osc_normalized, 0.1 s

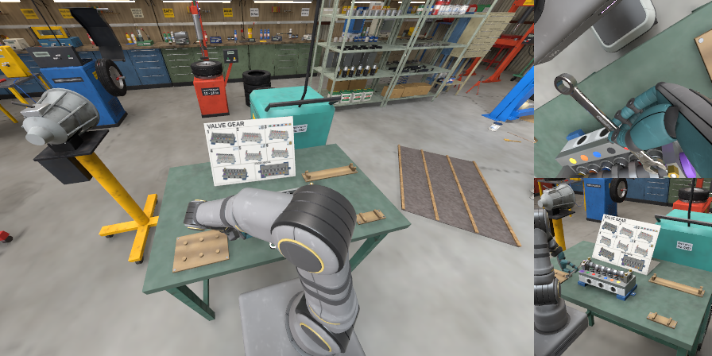R 321 77 137, 18 -96 -20, -4 20 -98, 0, tips 12 33 105, 19 45 105, 5 46 105. Base. Camera 19 139 652, 70 -18 -70, -24 -97 0

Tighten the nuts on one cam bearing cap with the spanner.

[0.000, 0.000, 0.000, 0.000, 0.000, 0.000, 1.00, 0.000, 0.000, 0.000, 0.000, 0.000, 0.000, 0.000, 0.000, 0.000, 0.000, 0.000, 0.000]
